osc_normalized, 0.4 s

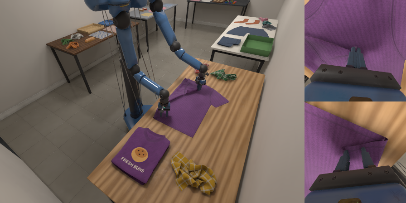R 437 -264 820, 0 0 -100, -87 -50 0, 38. L 570 190 836, 0 0 -100, 86 -51 0, 3. Base. Camera 858 -1035 1798, -41 60 -68, 84 54 -4

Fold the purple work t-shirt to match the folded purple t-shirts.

[0.001, 0.000, -0.023, 0.000, 0.000, 0.000, 0.35, 0.000, 0.000, 0.000, 0.000, 0.000, 0.000, 1.00, 0.000, 0.000, 0.000]
